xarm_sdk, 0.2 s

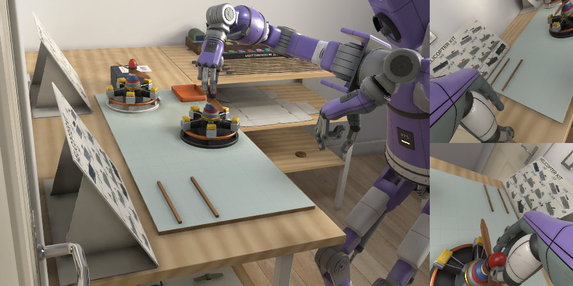R 384 -456 170, -1 0 -100, 83 56 0, 21, tips 15 29 124, 24 65 126, 6 65 125, -10 41 60. L 462 70 214, 0 0 -100, -65 76 0, 18, tips 15 -25 125, 15 -70 126, 6 -44 74, -10 -40 66. Base. Camera 1300 679 675, -58 -70 -43, -79 62 6
right.set_servo_cartesian([383.9, -455.5, 170.4, -179.7, -0.4, 124.2])
right.set_gripper_position(183)
right.move_thumb(14.8, 29.0, 124.1)
right.move_index(24.3, 64.8, 125.5)
right.move_middle(6.4, 64.6, 124.7)
right.move_ring(-9.7, 40.7, 60.1)
left.set_servo_cartesian([461.9, 70.1, 214.1, -180.0, -0.2, -139.5])
left.set_gripper_position(155)
left.move_thumb(15.0, -24.6, 124.5)
left.move_index(14.9, -70.3, 125.8)
left.move_middle(6.1, -43.9, 74.2)
left.move_ring(-9.8, -40.1, 65.8)
base.move(0.0, 0.0, 0.0)

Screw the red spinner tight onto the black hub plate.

right.set_servo_cartesian([384.5, -454.2, 170.4, -180.0, -0.4, 98.4])
right.set_gripper_position(51)
right.move_thumb(17.5, 44.6, 119.9)
right.move_index(22.5, 56.5, 123.3)
right.move_middle(6.2, 59.7, 123.0)
right.move_ring(-9.7, 40.7, 59.0)
left.set_servo_cartesian([462.1, 70.2, 214.2, -180.0, -0.2, -139.5])
left.set_gripper_position(152)
left.move_thumb(14.9, -24.7, 124.5)
left.move_index(14.7, -69.7, 125.8)
left.move_middle(5.9, -43.3, 73.7)
left.move_ring(-9.8, -40.3, 65.1)
